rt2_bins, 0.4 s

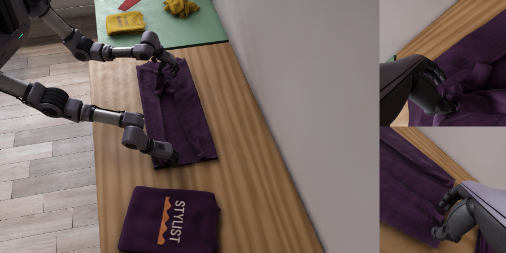R 721 -102 31, 5 2 -100, 88 47 5, 46, tips 15 16 124, 23 78 125, 5 78 125, -13 77 122, -35 78 110. L 569 384 46, -15 -9 -99, -84 -52 17, 46, tips 15 -16 124, 23 -78 125, 5 -77 125, -13 -77 122, -35 -78 110. Base. Camera 1102 -1023 1370, -19 63 -75, 96 28 0

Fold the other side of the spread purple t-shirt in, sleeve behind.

0 130 131 134 134 118 128 131 128 128 128 128 128 128 128 128 128 128 128 128 128 128 128 133 128 135 137 116 121 131 128 128 128 128 128 128 128 128 128 128 128 128 128 128 128 128 128 128
